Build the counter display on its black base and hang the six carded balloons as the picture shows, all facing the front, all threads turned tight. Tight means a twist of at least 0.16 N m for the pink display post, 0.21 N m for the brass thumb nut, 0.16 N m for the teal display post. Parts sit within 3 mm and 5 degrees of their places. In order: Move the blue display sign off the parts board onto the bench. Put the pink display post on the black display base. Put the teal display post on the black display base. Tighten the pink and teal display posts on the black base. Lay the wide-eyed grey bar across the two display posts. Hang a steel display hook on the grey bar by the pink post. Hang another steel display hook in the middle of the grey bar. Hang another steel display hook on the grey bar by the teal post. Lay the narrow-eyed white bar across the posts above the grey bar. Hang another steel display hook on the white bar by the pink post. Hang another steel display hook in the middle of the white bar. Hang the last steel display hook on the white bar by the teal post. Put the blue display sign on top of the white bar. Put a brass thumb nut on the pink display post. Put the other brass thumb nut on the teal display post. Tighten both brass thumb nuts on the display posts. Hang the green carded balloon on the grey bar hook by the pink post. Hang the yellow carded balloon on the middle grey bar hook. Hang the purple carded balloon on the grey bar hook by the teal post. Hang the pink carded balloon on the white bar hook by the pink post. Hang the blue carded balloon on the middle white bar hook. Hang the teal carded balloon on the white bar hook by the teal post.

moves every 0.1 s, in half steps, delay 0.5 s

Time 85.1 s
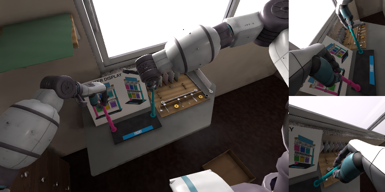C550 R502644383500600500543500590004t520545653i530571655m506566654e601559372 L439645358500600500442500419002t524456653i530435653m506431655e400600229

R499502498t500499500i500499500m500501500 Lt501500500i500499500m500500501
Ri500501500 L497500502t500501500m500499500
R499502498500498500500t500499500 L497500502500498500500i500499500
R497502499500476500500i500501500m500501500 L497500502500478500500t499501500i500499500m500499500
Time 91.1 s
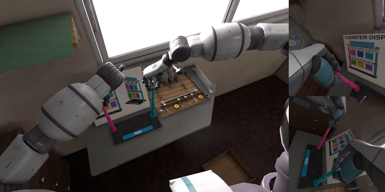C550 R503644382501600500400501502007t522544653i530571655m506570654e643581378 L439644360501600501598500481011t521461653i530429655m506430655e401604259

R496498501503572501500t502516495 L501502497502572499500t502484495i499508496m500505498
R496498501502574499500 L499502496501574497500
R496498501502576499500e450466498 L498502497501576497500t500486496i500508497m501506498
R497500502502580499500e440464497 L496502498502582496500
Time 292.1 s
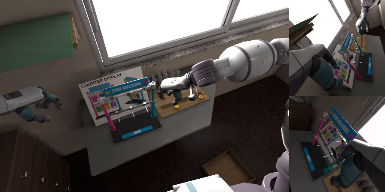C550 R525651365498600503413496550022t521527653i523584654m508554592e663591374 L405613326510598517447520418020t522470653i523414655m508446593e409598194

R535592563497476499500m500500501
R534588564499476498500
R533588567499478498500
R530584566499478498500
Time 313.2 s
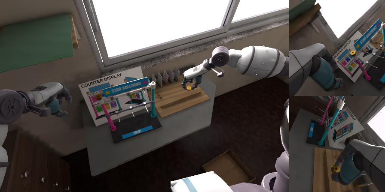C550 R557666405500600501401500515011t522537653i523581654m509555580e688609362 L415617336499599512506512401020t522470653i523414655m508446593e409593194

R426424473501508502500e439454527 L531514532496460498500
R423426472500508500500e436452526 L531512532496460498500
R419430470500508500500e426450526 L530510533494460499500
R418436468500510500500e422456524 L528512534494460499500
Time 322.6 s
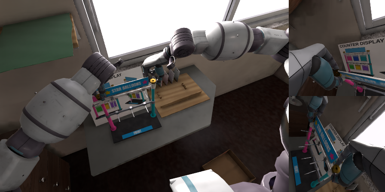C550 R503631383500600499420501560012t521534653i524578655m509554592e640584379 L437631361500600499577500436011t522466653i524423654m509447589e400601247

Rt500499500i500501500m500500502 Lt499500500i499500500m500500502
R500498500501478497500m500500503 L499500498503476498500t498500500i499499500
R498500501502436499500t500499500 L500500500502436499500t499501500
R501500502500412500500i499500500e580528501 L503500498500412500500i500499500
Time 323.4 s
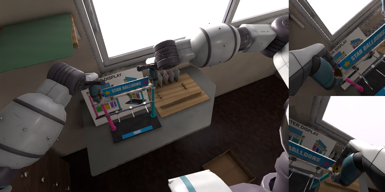C550 R503631383501600500466500594013t521534653i524580655m509554589e628578379 L437631361500600500529500404013t522467653i523420655m509447587e400599231

R498498501498456504500i500501500 L502498499497456502500i500502501
Rt501505500 L502500499i500503501
Rt501500500i500501500 Li500502499
R499500498500510500500t501504499i500496499m500501499 L499500498498510501500t501493498i501508497m500500497
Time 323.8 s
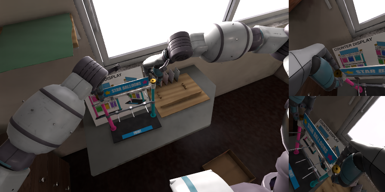C550 R503631383502600501416501554017t520531653i523582655m509554589e641583378 L437631360501600501581500442016t522469653i523419654m509446587e400602247

R500502500500542500500t501509498i501491498m500500496e491494501 L498502501500540500500t502488497i502513496m500501496
R500502500500570500500t501513497i502487497 L498502501500570500500t501487496i502513496
R501500497500588500500m500500496 L497502499502590499500t501487497i502513497m500500496
R501500497502596499500t502512497m500500496e435454500 L497502499502598499500m500500496
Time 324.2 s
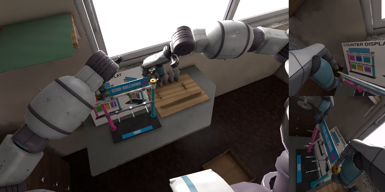C550 R503630383500600500407500537014t521534653i523583655m508554593e643586378 L437631360500600500591500459014t521467654i523419655m509446593e401603255

R499500498503598498500i501489497m500500496 L496502501502596499500m500500496
R500500500503592498500m500500496 L496502501502592496500m500500496
R500500500503566498500t503512497m500500496 L496502501502566496500m500500496
R498500501503532498500 L496502501503532498500
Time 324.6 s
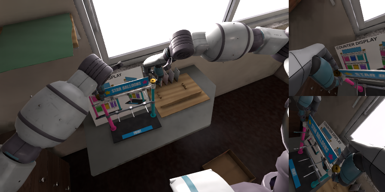C550 R504631383500600499430501571010t520536652i524579654m508554589e639583379 L437631361499600499567500425011t522465653i523422654m509446588e400601243

Rm500500496e484488498 Lm500500497
hold
Lt498487497m500499498
R498500501t503511498i501490498m500501498 Lt498488497i501510497
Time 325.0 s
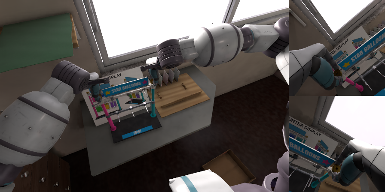C550 R504631383499600500483500598010t520536652i524579654m508554584e624577379 L437631361499600499512499401011t524465653i524422654m509446583e400599230

Rt501505499i500496499m500501500 L498502501t499495499i501505499
R499500503499498498500t500500499i500501500m500500501 L498502501499498498500t500501500i501500500m500501501
R498500501499474498500t500499500 L498502501499472498500i500499500
R498500501500440500500i500501500e562516502 L500502500500438500500t500501500
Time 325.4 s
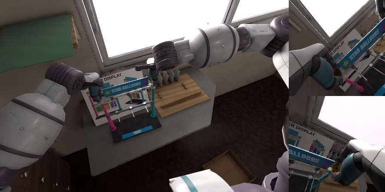C550 R504631383500600501486499599010t521536653i523579654m508554580e622576379 L437631361499600500508500400011t524465653i524422654m509446580e400599229

R499500503498414501500t501500500i500501500 L504500499500416500500i499499500e496504551
R502500503498404501500 L506498498501406502500t500501500i499499500
R499498503498404501500e574534498 L504496499499404503500t501501500i500498500
R499500503498410504500t499501500e557520495 L503500501498410501500
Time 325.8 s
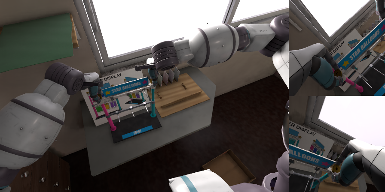C550 R503631383501600500480500598013t520534652i523580654m508555580e624576379 L437631361500600500515500401013t524467653i524421655m509446580e400599230

R497498502498422504500t500501500i499502500m500500512 L501498502497422502500t498497500i500501500m499500513
R498500501498452504500t500504501 L500500500498452504500t498495500i499500500
Rt501502500i500499500 L502500499t498495500
Rt501508499i501492499m500501500 Lt499497499i500503499m500499502
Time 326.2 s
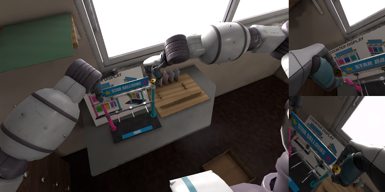C550 R504631383502600501426501567014t521534653i523582654m508555581e638582379 L437631360501600501571500429015t524468653i523419655m509446580e400601242

R498500497498508501500t501512496i502487497m500500496 L499500498498508501500t500493498i501509498m500499497
R499500498500538500500t502513496i502488497e487498502 L498502501498538501500t500488497i502514497m500501496
R500500500500568500500t502514496i502488497m500500496 L498502501500568500500t500487497i502514497m500500496
R501500497500588500500t502514497m500500496 L496500498500588500500t501486497m500500496
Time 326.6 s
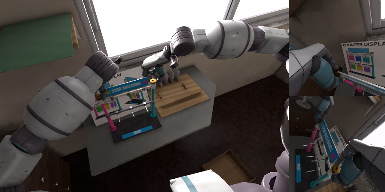C550 R503631384501600501407500536015t521534654i523583654m509554592e643585378 L438631361500600501591500459014t522466654i523418655m508446593e401602254

R498498497502596499500m500500496e438454501 L496502498501596497500m500500496
R499500498502598499500m500500496 L496502501501598497500m500500496
R500500500503594498500t503513497i501489497e408462499 L497502502502594496500
R500500500502570496500t502506499i501495499m500500499 L495502503503568498500t499494499i501506499m500500499
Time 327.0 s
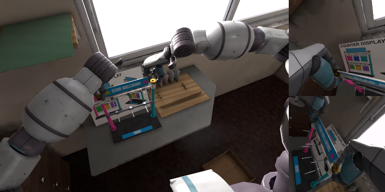C550 R504631384500600499418500558011t521536653i524579654m509554588e641584379 L438631361499600500579500438011t522465653i523421654m508447589e400602248

R498500501502534496500t501500500i500501500m500500502 L494502502503532498500t499500500i500499500m500500502
R499500503501486497500 L498502501502486496500t499500500
R499500503502444499500t501500500i500501500e550506500 L501502502501444497500t499500500
R499500503500418500500t501500500i500501500 L504500499500418500500t500501500i500499500
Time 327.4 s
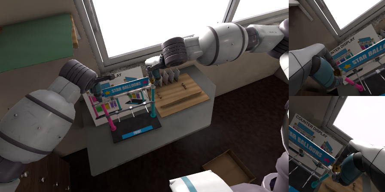C550 R504631383499600499471500596011t520536653i524579654m509555583e628577379 L438631361498600498523499403011t524465653i523421655m509446584e400599232

R499500503500406500500t500499500i500501500 L504498499500406500500t501501500i500499500
R499500503498404501500e574532498 L503498501501404502500t501502499i499498499e500512589
R499500503498408501500e560520496 L501500502499408503500
R497498502498420504500t501503500i499500500m500500508 L502498499498418504500t498497500i500501500m500500507
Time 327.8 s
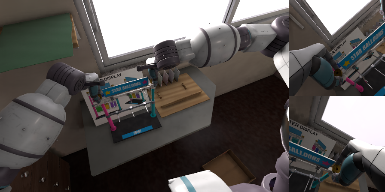C550 R503631383500600500469500595014t520534653i524581654m509555584e627577379 L437631361500600500526500404014t523467654i523419655m509446586e400599231

R498500501498450504500t501506500i499497501e522524500 L502500499497448502500t498495500i500502501
Rt501501500
R499498498498496501500i501496500 Lt500499500i500501500
R498500497498506501500t501504499 L499500498498506501500t502494499i501505499m500499499
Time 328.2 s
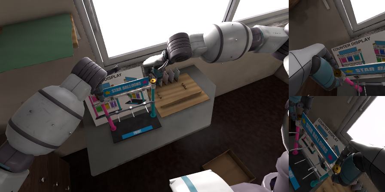C550 R503631383502600501422501563015t520533653i524582654m509555585e638581379 L437631361501600501575500434016t523468653i523418654m509446586e400601241

R500500500500534500500t501511498i501492498m500500498e491498501 L500500500500536500500t502489497i502510497m500500496
R502500499500566500500t502516496i502487496m500499496 L498502501500566500500t502485496i502513496
R499500496500586500500t502517496i502486496 L496500498500586500500m500500496
R498500497502596499500m500500496 L496500498502596499500t500485497i501512497m500500496
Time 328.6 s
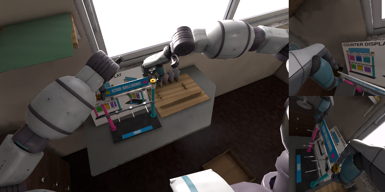C550 R503631383500600500407500537014t521534654i523581656m509555592e643584378 L438631360500600501591500459014t521466653i523418655m509446593e401603255

R499500498502596499500t504515496m500500496e421456500 L496502501503598498500m500500496
R499500498503594498500m500500496 L497500502502594496500m500500496
R497500499503572498500t503508498i501493498m500500499 L495500503502572496500t499493498i501506498m500500499
R496500501503538498500t499500500i500499500m500500502 L495502503503536498500t500500499i500500499m500500502
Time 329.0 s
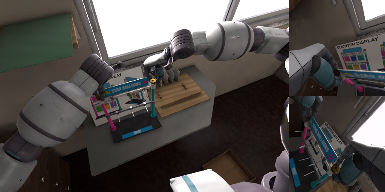C550 R504631383500600499427501569010t519536653i524579655m509554589e639582379 L438631361499600499569500428011t523464653i524421654m509446589e400602244

R497500502501492497500t500499500i500501500 L497502502503490498500t500501500i500499500
R498500501501448497500m500500502e543504500 L500500500502448499500m500500502
R498500501502420499500t502500500i500501500 L502500499500420500500t499500500i500499500
R499500503500406500500i500501500 L504500499500406500500i500499500e497508570
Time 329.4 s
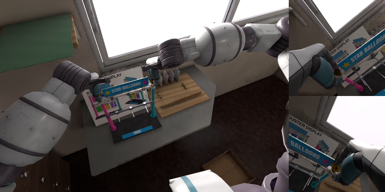C550 R504631383499600500481500598010t519536653i524579655m509554585e625576379 L437631361499600499514499401011t524464654i523421654m509446585e400599231

R499502503498404501500t501497500i500503500e577536499 L503500501500404500500t501500499
R501500504497408502500e563524496 L501496502499408503500
R499498503497418502500t503502500i500498500m500500505 L502500499497416502500t499499500m500500506
R498498501498446504500t502506500i500494500e523518499 L502498499497446502500t498501500i500503500
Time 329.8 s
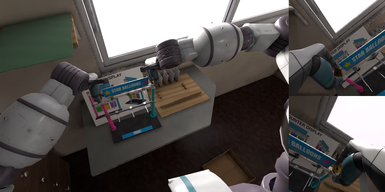C550 R503631383501600501456500590014t518534653i523581655m509554588e631577379 L437631360500600500540500408014t523467654i523419654m509446587e400600233

L503500501497478502500
Rt501501500i500498500
R501500497500504500500t501506498i501494498m500500499e498508501 L501502497498504501500t500495499m500500499
R502500499500532500500t502512497i502489497m500500496e489508502 L499502498500532500500t501491499i501506499m500500496
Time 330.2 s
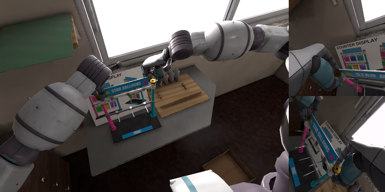C550 R503631383502600501411501545017t520532653i523583655m509554589e642582378 L437631360501600501587500450015t523467653i523418654m509446588e400602251

R502500499500564500500t502516496i502485495 L498502501500564500500t501490498i501507498
R501498497500586500500i502486496m500500496 L496500498500584500500t501491498i501509497m500500496
R499500496502594499500i502486496m500500496e440452500 L496500498502594499500t500489497i501509497m500500496
R499500498502596499500m500500496 L496500501503596498500t499489497i501510497m500500496
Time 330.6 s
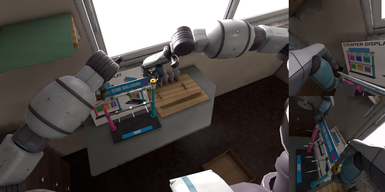C550 R503631383500600501407500537013t521534654i523580655m509554592e643584378 L438631361500600500591500458015t521468653i523420655m509446593e401603255

R499498498503596498500m500500496 L496500501503596498500t499488497i502511497m500500496
R499500498503578498500e420472496 L496500501503576498500m500500496
R497498499503542498500m500500496 L494500502503542498500m500500496
hold
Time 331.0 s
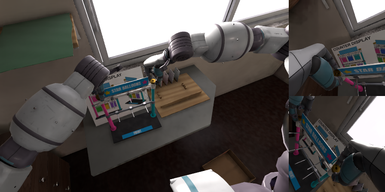C550 R504631383500600499439501579010t520536653i524578655m509554587e637580378 L438631361499600498557499418011t523465653i523421654m509446588e400600239

R498498501m500500496 Lt497488497m500500497
hold
Rt502508498i501492498m500501499 Lt499493499i501506499
Rt500501500i500499500m500500502 Lt500499500i500501500m500500501
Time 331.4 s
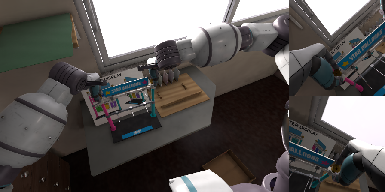C550 R504631383499600500486500599010t519536653i524578655m509554583e623575378 L437631361499600499509499400011t524465653i524422654m509445583e400600230

R497500499500484500500t500499500i500501500 L496500501500482500500t501500500i500499500m500500502
R498500501500450500500 L497500499500448500500t501500500
R498500501500420500500t500499500i500500499e576524502 L500500500500420500500t500501500i500499500e497502546
R501500502498406501500i500500499 L504498499500408500500
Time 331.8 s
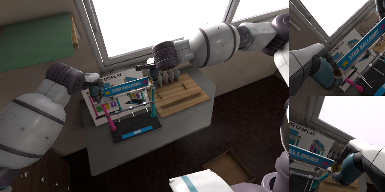C550 R504631383500600500486500599011t519535653i524578655m509555579e623574378 L437631361499600500508500400011t523465653i524422654m509445580e400599229

R501500502498404501500t500497500i499503500e577536499 L506496501501404502500t500500499
R501502504497408502500i500503500e563524496 L503500501499408503500i500500499
R498500504497416502500t503502500i500502500m500500510 L502500499497416502500t498499500i499499500m500500510
R498500501497444502500t503507500m499500512 L500500500497442502500t498497501i500502501m500500511
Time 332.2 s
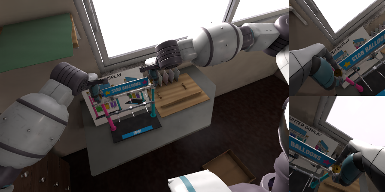C550 R503631383501600501464499593014t519533653i523581655m509554581e626575378 L437631361500600500531500405014t524467653i524420654m509446582e400600231

Li499501501
R499500498t501501500i500501500 Lt499501500i500504500
R499500498498502501500t501503499i500497500m500500499 L499500496498502501500t500497499
R499502498500528500500t501508498i501492499m500500496e491500501 L499502498498528501500t501492498i501508498m500500498
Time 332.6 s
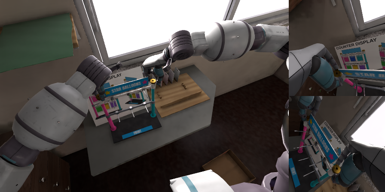C550 R503631383501600501411501546017t519531653i523583655m509554583e642581378 L437631360501600501586500449015t523467653i524419654m509446584e400602250

R500502500500560500500t501513496i501487497 L498502501500560500500t501486497i502512497m500501496
R501500497501584502500t501513497m500500496 L497500499500584500500t501485497i502514496
R499500496503594501500t502514497i501489497m501500496e442458500 L496500498502596499500m500500496
R498500497502598499500t504514497 L494502499502598499500i502513496m500500496
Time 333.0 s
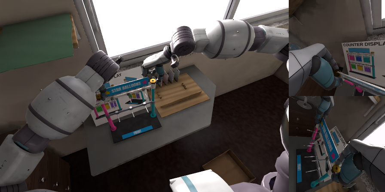C550 R503631383501600500407500537014t521535653i523584655m508554593e643584378 L438631360500600501591500458014t521467653i523420655m509446592e401603255

R497500499502596499500t504513497m500500496e411456497 L496502501502594496500t500486496m500500496
R497500499503580498500t503508498i501493498m500500499 L495502503502578496500t499492498i501508498m500500499
R497500499502544496500t500501500i500499500m500500501 L496500501503544498500t499499500i500501500m500500502
R497498502502500496500t500499500i500501500 L496500501503502498500t499500500i500499500
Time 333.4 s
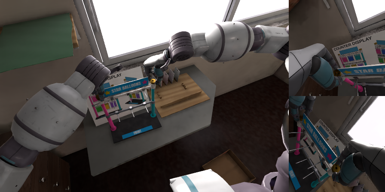C550 R504631383499600499438500578009t519538653i523580654m508554587e637580378 L438631361499600499558500419010t522464653i523422655m509446588e400601240

R498500504501456497500m500500502 L498502501501456497500t499500500i500499500m500500502e497496509
R497500502500424500500t501500500i500501500 L502502499501424497500t499500500i500499500
R499500503500408500500t501500500 L504498499501408502500t500501500i500499500
R502502503500404500500t501499500i500501500e575540500 L503500501499404503500t501503500i499497500
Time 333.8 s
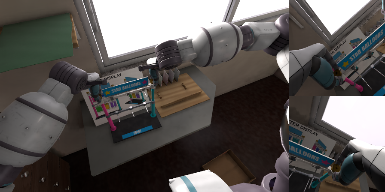C550 R504631383499600500485500599010t518537653i523580654m509554585e624574378 L437631361499600499510499401011t523465653i523422655m509446586e400600230

R501500504499408503500e564520495 L503498501499408503500t501503499e502512600
R498500504498414504500t503500500m499500506 L502498499498414501500t500498500i500501500m499500505
R497498502498440504500i500497500 L502496499499438503500t499494500i500505500
R500502500497472502500t502501500e510516500 L502502499497472502500t499495500i501506500
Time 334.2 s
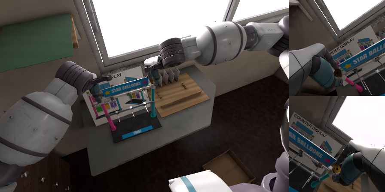C550 R503631383501600500444501583013t519535653i523582654m509554587e634578378 L437631360501600500552500414014t521467654i523419655m509446588e400600236

R499500498 Lt499499500i500502500
R499498498498502501500i500501500 Lt501494498i501506498m500500499
R499500498500526500500t500507499i500496499m500500499e494504502 L500502500498526501500t502488497i502511497m500500496
R503502501500558500500t501510498i501493498m501499496 L499502503498558501500t502485496i502514496
